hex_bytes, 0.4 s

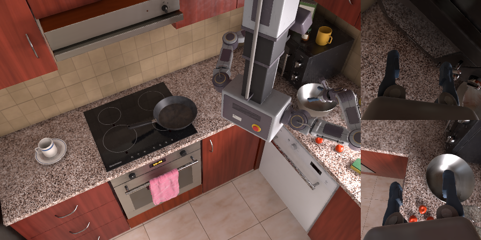R 647 1283 1207, -34 65 68, 70 -31 64, 72. L 501 1279 1664, 36 76 53, 83 0 -56, 72. Base. Camera 1536, -5 77 64, 100 6 0

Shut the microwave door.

done
